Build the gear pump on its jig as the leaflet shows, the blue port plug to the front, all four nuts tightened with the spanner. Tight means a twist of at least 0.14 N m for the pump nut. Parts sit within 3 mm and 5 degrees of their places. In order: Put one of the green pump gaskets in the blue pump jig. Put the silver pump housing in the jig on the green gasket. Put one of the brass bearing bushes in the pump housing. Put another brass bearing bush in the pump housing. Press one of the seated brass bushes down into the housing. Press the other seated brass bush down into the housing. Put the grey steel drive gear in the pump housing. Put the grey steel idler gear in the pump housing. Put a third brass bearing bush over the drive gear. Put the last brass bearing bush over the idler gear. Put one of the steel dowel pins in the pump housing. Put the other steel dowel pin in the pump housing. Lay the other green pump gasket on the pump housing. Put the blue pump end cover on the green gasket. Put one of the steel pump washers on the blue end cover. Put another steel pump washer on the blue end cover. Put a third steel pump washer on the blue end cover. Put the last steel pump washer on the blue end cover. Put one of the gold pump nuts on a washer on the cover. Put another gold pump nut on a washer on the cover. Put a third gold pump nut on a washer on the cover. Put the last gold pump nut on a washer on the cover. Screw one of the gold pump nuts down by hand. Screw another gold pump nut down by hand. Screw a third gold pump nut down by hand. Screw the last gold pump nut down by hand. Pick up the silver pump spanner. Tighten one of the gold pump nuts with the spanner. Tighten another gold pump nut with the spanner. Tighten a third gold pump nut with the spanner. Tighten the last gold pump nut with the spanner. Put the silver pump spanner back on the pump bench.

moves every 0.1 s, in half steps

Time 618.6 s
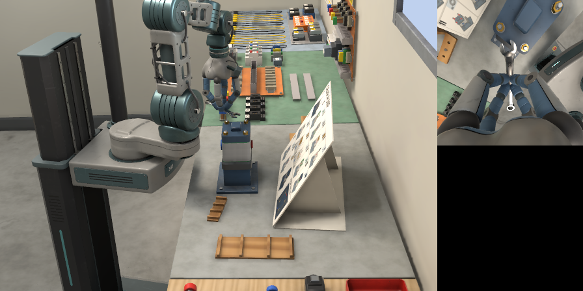C526 R492678679500600499402500518009t500485658i512500659m500513658r487500658e462588619

R518518486
R516508487502498499500
R508502492
hold
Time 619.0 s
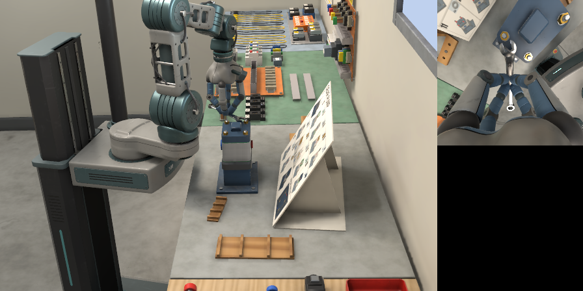C526 R495680677500600500401500516009t500485658i512500659m500513658r487500658e461588619

hold
hold
R501498497500498500500
R500498496500496500500
R498500496498494501500
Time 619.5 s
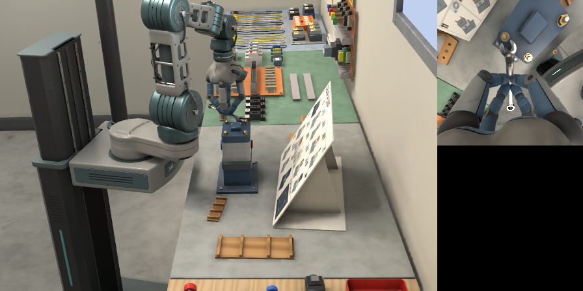C526 R495680677500600500401500515009t500485658i512500659m500513658r487500658e461588619

R498500494498494501500
R498500496500494500500
R498498496
R500498496500498500500
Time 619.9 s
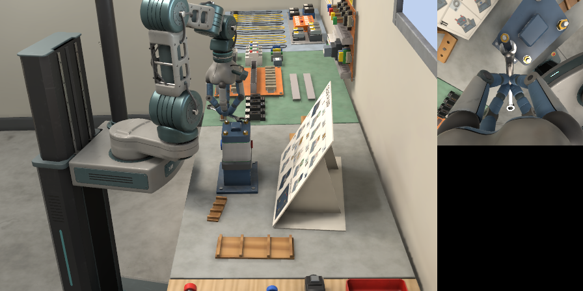C526 R495680676500600499401500511009t500485658i512500659m500513658r487500658e461588618

R505500496
R508500494
R510500493
R509500492
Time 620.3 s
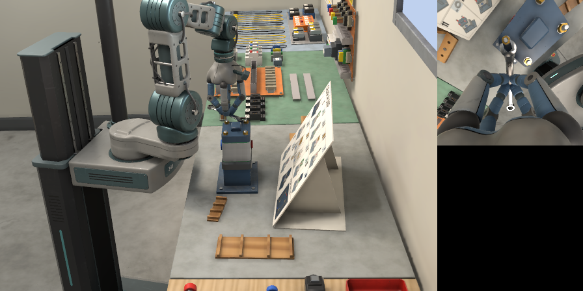C526 R495680675500600499401500510009t500485658i512500659m500513658r487500658e461588618

R500500500500500500500
R500500500
hold
hold
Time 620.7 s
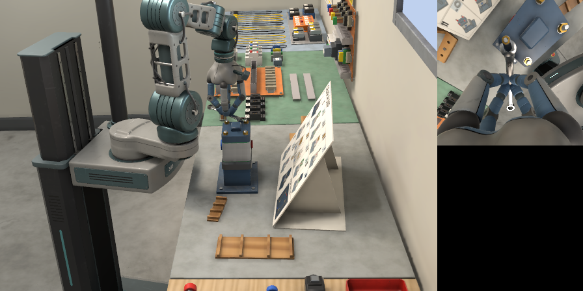C526 R495680675500600500401500510009t500485658i512500659m500513658r487500658e461588618

hold
hold
R491498504500502500500
R482496510500504500500
R489498515499510498500
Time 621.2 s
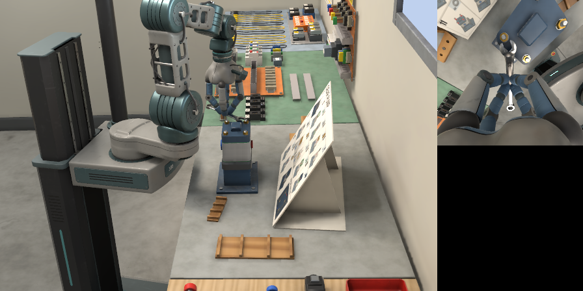C526 R494679676500600500401500512009t500485658i512500659m500513658r487500658e461588618

R503498516499520498500
R519500518500530500500
R526500519501538502500
R529500516500538500500
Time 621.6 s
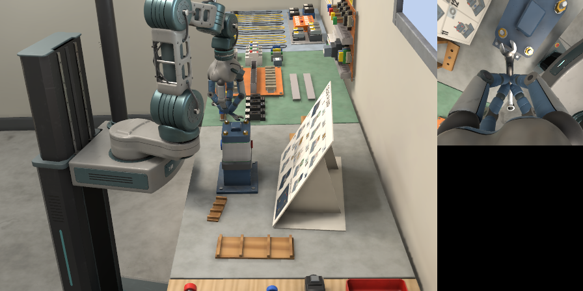C526 R497679680500600499405500532009t500485658i512500659m500513658r487500658e463588622

R525500509500532500500
R519500498500518500500
R512500493502508499500
R506500493
